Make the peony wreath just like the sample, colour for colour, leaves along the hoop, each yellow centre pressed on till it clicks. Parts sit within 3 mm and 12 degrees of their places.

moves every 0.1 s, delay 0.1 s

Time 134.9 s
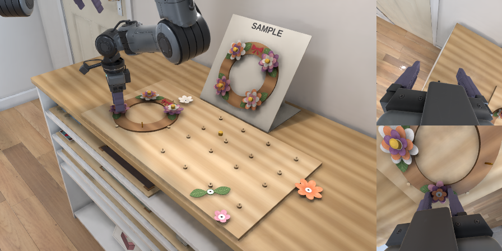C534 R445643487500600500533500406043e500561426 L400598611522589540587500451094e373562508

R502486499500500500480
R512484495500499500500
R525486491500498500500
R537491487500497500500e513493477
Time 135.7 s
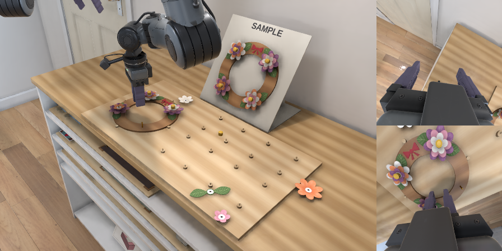C534 R469635479500600500539500408023e510555408 L400598611522589539587500451094e373562508

R549500483500496500500e531479484
R548500483500496500500e531477485
R547500483500497500500e530475486
R548500483500497500500
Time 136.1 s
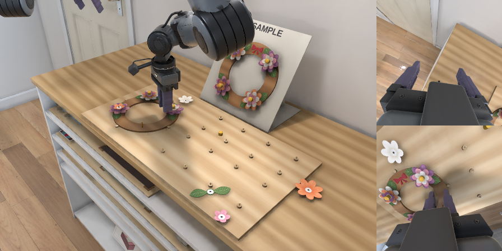C534 R490635471500600500545500411023e524544401 L400598611522589539587500451094e373562508

R548500483500496500500
R548501483500496500500
R547501483500496500500
R543502484500497500500
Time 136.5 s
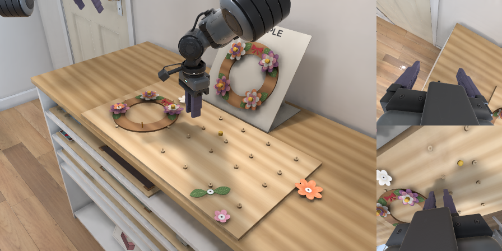C534 R512635464500600500550500413023e534532396 L400598611522589539587500451094e373562508

R537505486500497500500
R527508491500497500500
R518510494500497500500
R508509497500498500500
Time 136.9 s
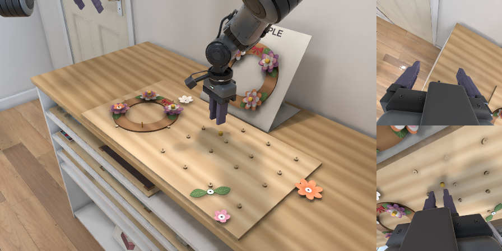C534 R526638458500600500554500416023e538527394 L400598611522589539587500451094e373562508

R502506499
R500503500
hold
hold
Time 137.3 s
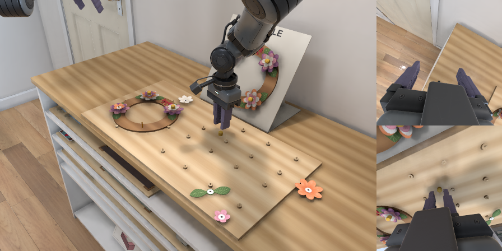C534 R528640458500600500555500416023e538528395 L400598611522589540587500451094e373562508

hold
hold
R499507500500499500500
R499514499
R499514499
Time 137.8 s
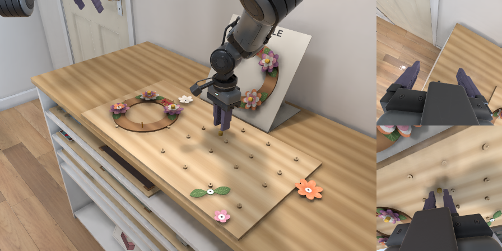C534 R528643458500600500555500417023e536530395 L400598611522589540587500451094e373562508

R501511499
R501508500
R500505500
R500503500
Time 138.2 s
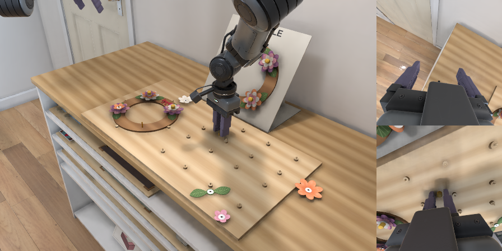C534 R528647457500600500556500417023e535532396 L400598611522589540587500451094e373562508

hold
hold
R500499500500500500487
hold
hold
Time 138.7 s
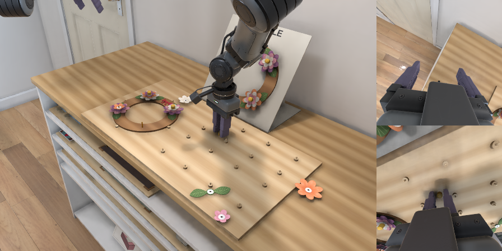C534 R528647458500600500556500417023e535532396 L400598611522589540587500451094e373562508

hold
hold
hold
hold
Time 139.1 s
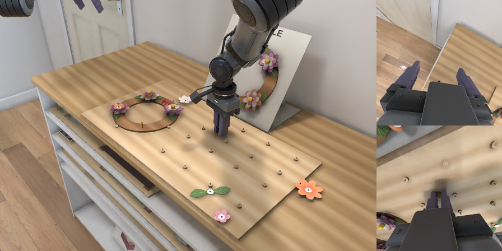C534 R528647457500600500556500417013e535532396 L400598611522589540587500451094e373562508

hold
R500493500
R499485500
R494477502
R486474505e507491499
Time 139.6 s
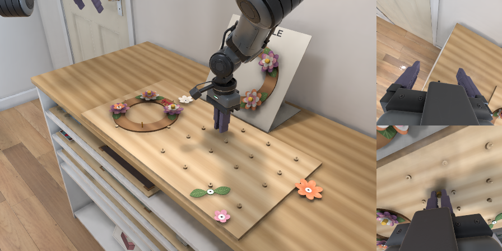C534 R526641458500600500556500417013e537529394 L400598611522589539587500451094e373562508

R474478510e502500503
R463485514
R457493516
R456498516
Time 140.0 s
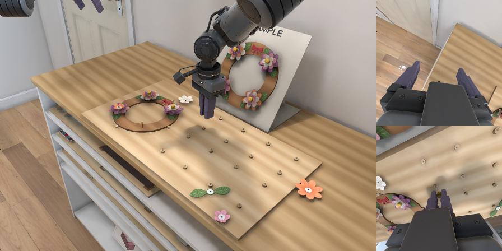C534 R512634463500600500556500417013e535533397 L400598611522589540587500451094e373562508

R456500516
R457500516
R457500516
R456500516
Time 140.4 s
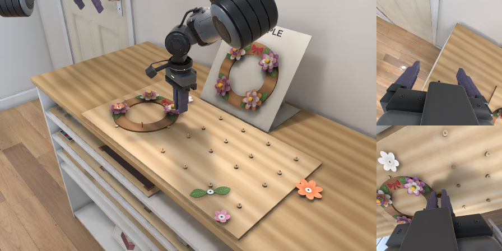C534 R492634471500600500556500417013e524544402 L400598611522589540587500451094e373562508

R457501515e474523517
R457501515e474521518
R457500516e471519518
R456500516e470518518
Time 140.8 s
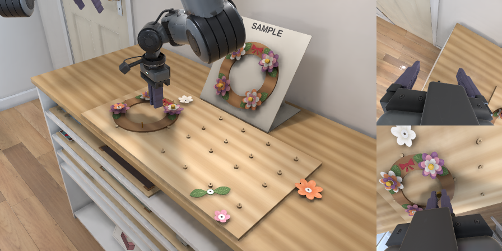C534 R473634478500600500555500417013e512554410 L400598611522589540587500451094e373562508

R456500516e471516519
R457500516e474513520
R460502515e479509521
R465505513e485507522
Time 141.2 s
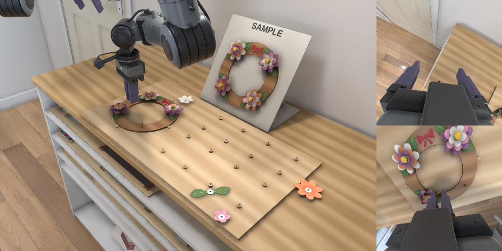C534 R454634485500600500556500417013e501560419 L400598611522589540587500451094e373562508

R473508510e494504521
R482510506e501501518
R492509502e504500512
R498507501e505499506
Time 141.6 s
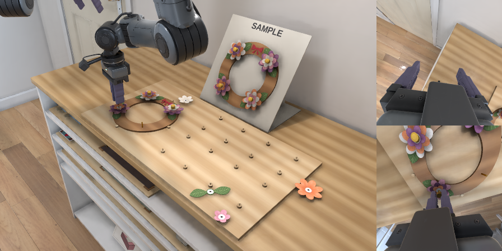C534 R445638488500600500555500417013e500561427 L400598611522589540587500451094e373562508

R500504500e503499503
hold
hold
hold
R500501500500500500490
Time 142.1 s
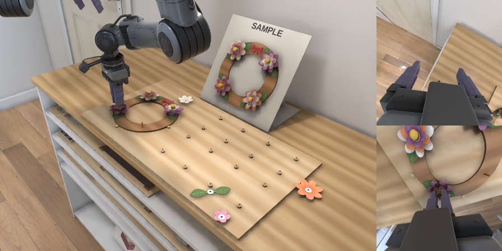C534 R445639488500600500556500417013e500561427 L400598611522589539587500451094e373562508

R501503500
R501504500
R501505500
R500505500
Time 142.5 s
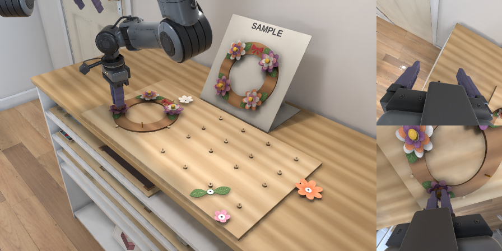C534 R446641488500600500556500417013e502561428 L400598611522589540587500451094e373562508

R500505500
R500506500
hold
R500500500
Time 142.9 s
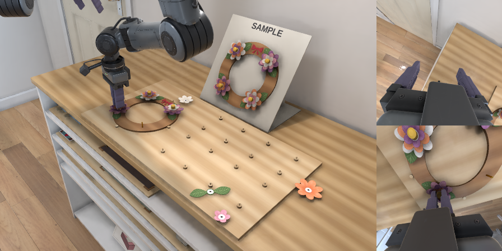C534 R446641488500600500556500417013e502561429 L400598611522589539587500451094e373562507

hold
hold
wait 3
R501499500500500500514
R501499500500500500508
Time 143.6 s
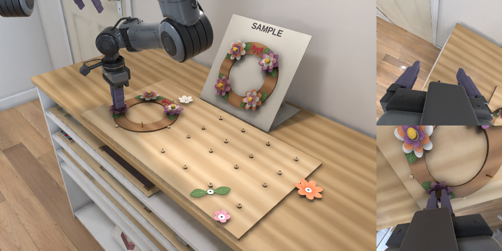C534 R446641488500600500556500417013e502561428 L400598611522589540587500451094e373562508

hold
hold
hold
hold
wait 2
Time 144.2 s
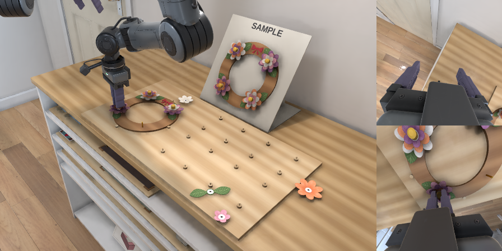C534 R446641488500600500556500417021e502561428 L400598611522589540587500451094e373562508

hold
hold
R501493498500501500516
R505487494500503500500
R513487485500503500500
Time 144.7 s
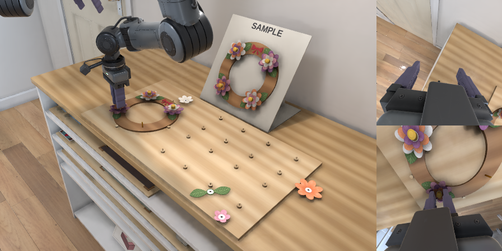C534 R446639487500600500554500416021e501561425 L400598611522589540587500451094e373562508

R520490477500503500500
R527493470500504500500
R531497466500504500500e532482472
R533499463499504500500e539477476
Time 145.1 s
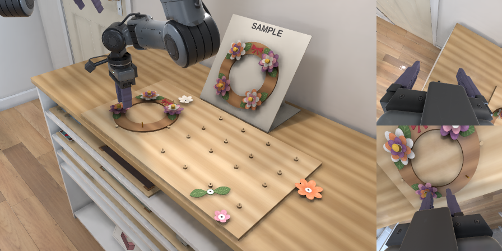C534 R456635476500600500550500413037e510555412 L400598611522589539587500451094e373562508

R533500463500504500500
R532500464500503500500
R533500464500503500500
R532500463500504500500
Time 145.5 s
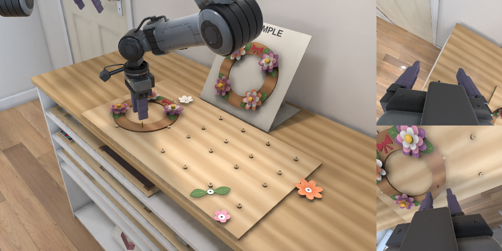C534 R471635460500600500545500411037e528541402 L400598611522589539587500451094e373562508

R532500463500504500500
R532500463500504500500e527462485
R533500464500503500500
R534500464500503500500
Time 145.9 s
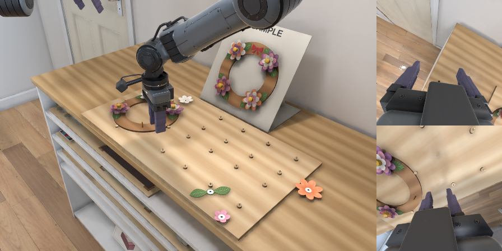C534 R485635443500600500539500408037e540525394 L400598611522589539587500451094e373562508

R532500463500504500500
R532500463500504500500
R532500463500503500500
R533500463500504500500
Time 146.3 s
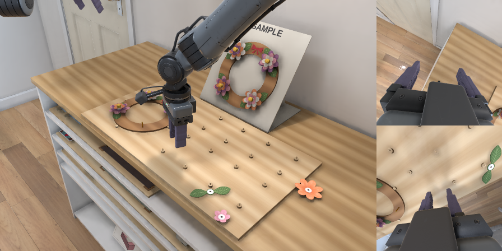C534 R500635427500600499534500406037e546509389 L400598611522589539587500451094e373562508

R532500463500504500500
R532501463500503500500
R532502464500503500500
R529503467500504500500
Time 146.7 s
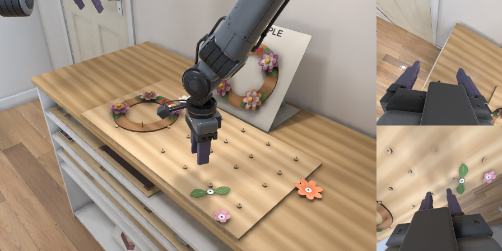C534 R514635410500600499529500404037e549498388 L400598611522589539587500451094e373562508

R525506471500504500500
R518510480500503499500
R511513488500503500500
R504511494
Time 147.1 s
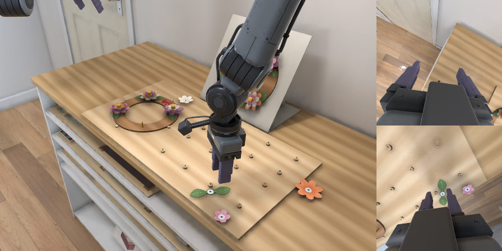C534 R524638399500600500524500403037e549498387 L400598611522589539587500451094e373562508

R502506498500501500500
R500503500
hold
hold
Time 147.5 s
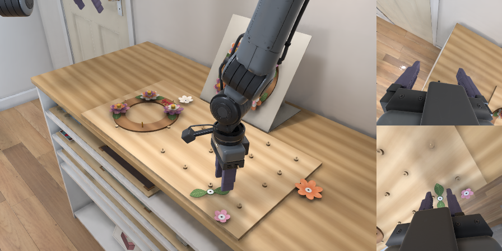C534 R525641398499600500522500403037e548499387 L400598611522589540587500451094e373562508

R500500500
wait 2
R500504500
R500507500
R500508500
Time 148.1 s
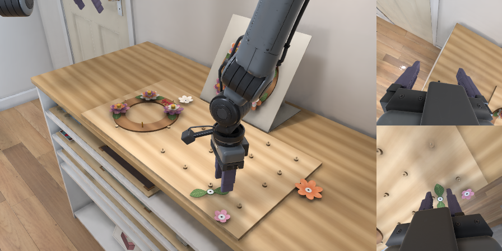C534 R524643398499600500522500403037e548501387 L400598611522589540587500451094e373562507

R501508500
R500510500
R500511500
R500508500
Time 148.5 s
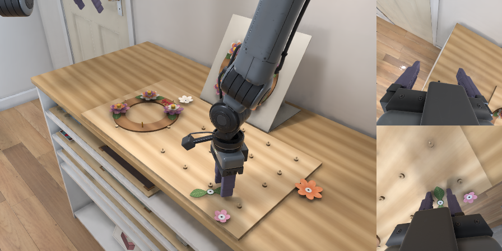C534 R525647398499600500522500403037e546505387 L400598611522589540587500451094e373562507

R501505500
hold
hold
R500500500500500500487
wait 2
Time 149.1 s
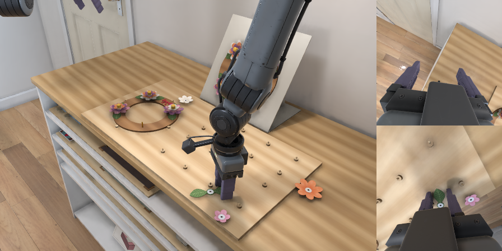C534 R525648398500600500522500403037e546506387 L400598611522589540587500451094e373562508

hold
hold
hold
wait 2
R499493500
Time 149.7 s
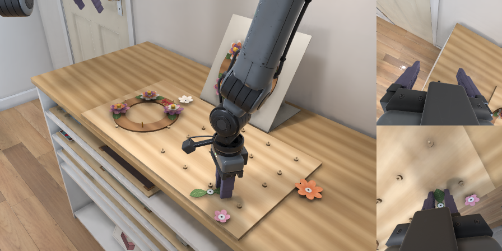C534 R525648398500600500522500403027e546506387 L400598611522589540587500451094e373562508

R499484501
R497477505500501499500
R491474512501502500500
R482478524501503500500
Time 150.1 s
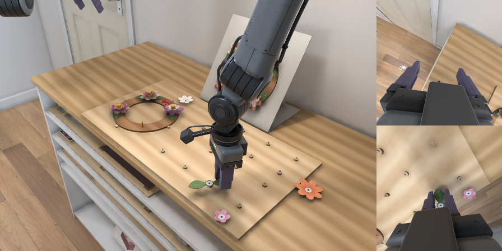C534 R523639401500600500521500402027e549498387 L400598611522589539587500451094e373562507

R475485535500503500500
R470493540500504500500
R470498539500504500500
R470500540500503500500e495525506
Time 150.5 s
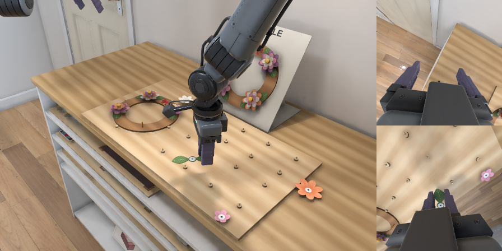C534 R511635417500600500515500401027e548503388 L400598611522589540587500451094e373562508

R470500540500503500500
R470500541500504500500
R469500540500504500500
R470500541500504500500
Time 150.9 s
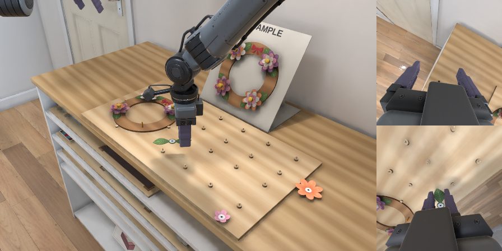C534 R497635435500600501510501400027e544516392 L400598611522589540587500451094e373562507

R471500539500504500500
R470500540500503500500
R470501539500503500500e472540511
R473502537500504500500e464539505
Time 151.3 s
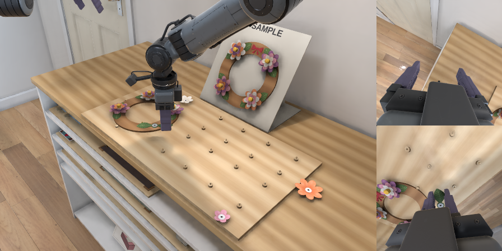C534 R484635453501600501504501400027e534533397 L400598611522589540587500451094e373562507

R476504530500504501500e462534501
R483508522500503500500e468525500
R490511514500503500500e477516500
R495510506e487507499
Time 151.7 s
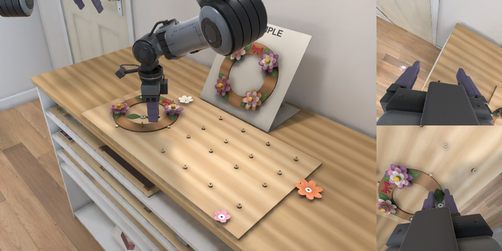C534 R476638463500600501499501400027e520545398 L400598611522589540587500451094e373562508

R499507501500501500500e494502497
R500504500500501500500e496501496
Re496501496
R500500500
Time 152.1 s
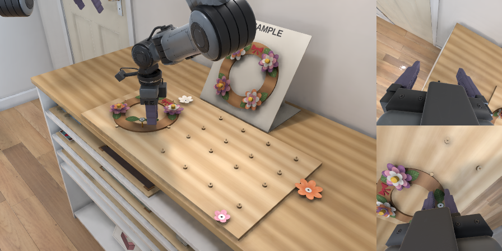C534 R476640464500600500498500400027e517546396 L400598611522589539587500451094e373562508

hold
hold
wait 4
R500501500
R500503500
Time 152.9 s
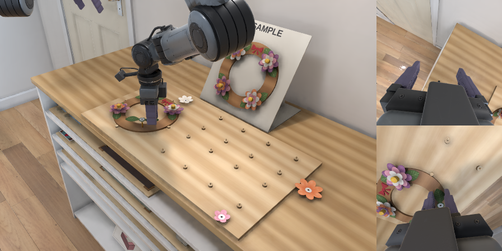C534 R476640464500600501498501400027e517546396 L400598611522589540587500451094e373562508

R500504500501499500500
R500505500
R500505500
R500505501
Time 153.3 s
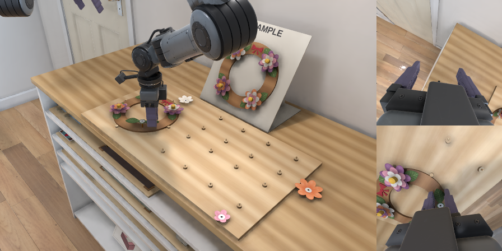C534 R476643464500600501498501400027e518546397 L400598611522589540587500451094e373562508

R500506500
R500506500
R500505500
R501505500
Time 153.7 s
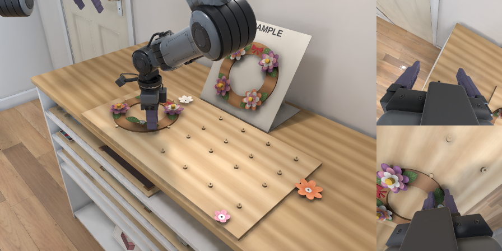C534 R475645464500600501498501400027e518546398 L400598611522589540587500451094e373562508

R501506500500500499508
hold
hold
hold
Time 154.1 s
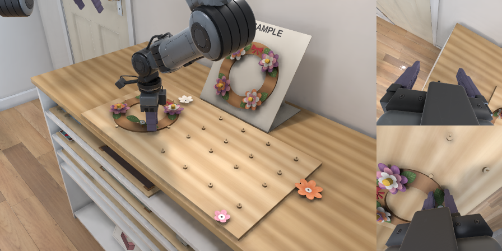C534 R476646464500600501498501400035e518547399 L400598611522589540587500451094e373562508

hold
R500500500
hold
hold
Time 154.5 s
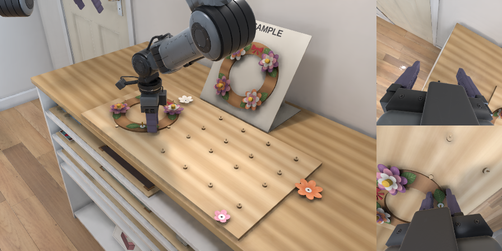C534 R476647464500600501498501400035e518547399 L400598611522589540587500451094e373562508

hold
R500493500
R501485499500500500540
R506479496500498501500
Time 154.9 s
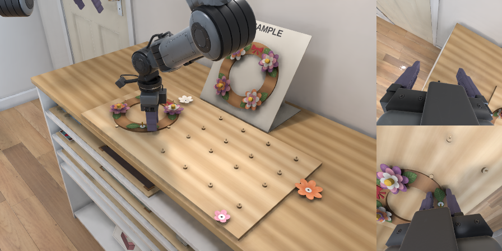C534 R476643464500600502498502400035e518546397 L400598611522589540587500451094e373562508

R514476491500496501500e500489480
R528481483500494500500e509481477
R539490475500492500500e524470481
R546496473500492500500e532464487
